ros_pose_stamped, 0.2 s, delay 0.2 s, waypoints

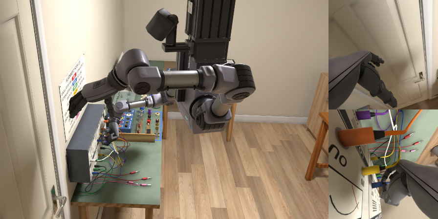R 454 -340 1043, 76 65 -7, -37 34 -87, 0, tips 14 42 105, 22 55 110, 5 45 63, -12 43 56, -28 40 51. L 501 368 1619, 13 -18 -98, -98 15 -16, 96, tips 15 12 123, 26 -105 124, 5 -106 125, -16 -106 122, -40 -102 103. Base. Camera 514 1278 2103, -23 -86 -47, -97 24 4
right_pose: {position: {x: 0.4539, y: -0.3400, z: 1.0430}, orientation: {x: -0.563, y: 0.467, z: -0.116, w: 0.672}}
right_gripper: {position: 0.0000}
right_thumb: {thumb_x: 0.0137, thumb_y: 0.0423, thumb_z: 0.1045}
right_index: {index_x: 0.0216, index_y: 0.0552, index_z: 0.1102}
right_middle: {middle_x: 0.0050, middle_y: 0.0445, middle_z: 0.0628}
right_ring: {ring_x: -0.0118, ring_y: 0.0428, ring_z: 0.0557}
right_little: {little_x: -0.0278, little_y: 0.0403, little_z: 0.0506}
left_pose: {position: {x: 0.5006, y: 0.3676, z: 1.6194}, orientation: {x: 0.642, y: -0.758, z: 0.109, w: 0.008}}
left_gripper: {position: 0.0960}
left_thumb: {thumb_x: 0.0150, thumb_y: 0.0120, thumb_z: 0.1231}
left_index: {index_x: 0.0259, index_y: -0.1054, index_z: 0.1244}
left_middle: {middle_x: 0.0050, middle_y: -0.1062, middle_z: 0.1253}
left_ring: {ring_x: -0.0161, ring_y: -0.1064, ring_z: 0.1217}
left_little: {little_x: -0.0397, little_y: -0.1020, little_z: 0.1032}
base: {forward: 0.0000, left: 0.0000, turn_left: 0.000}

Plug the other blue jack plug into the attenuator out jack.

right_pose: {position: {x: 0.4510, y: -0.3420, z: 1.0404}, orientation: {x: -0.564, y: 0.461, z: -0.121, w: 0.675}}
right_thumb: {thumb_x: 0.0173, thumb_y: 0.0490, thumb_z: 0.1024}
right_index: {index_x: 0.0204, index_y: 0.0405, index_z: 0.1019}
right_middle: {middle_x: 0.0050, middle_y: 0.0446, middle_z: 0.0627}
right_ring: {ring_x: -0.0116, ring_y: 0.0429, ring_z: 0.0558}
right_little: {little_x: -0.0276, little_y: 0.0404, little_z: 0.0505}
left_pose: {position: {x: 0.5037, y: 0.3677, z: 1.6203}, orientation: {x: 0.646, y: -0.756, z: 0.110, w: 0.009}}
base: {forward: 0.0001, left: -0.0004, turn_left: 0.000}
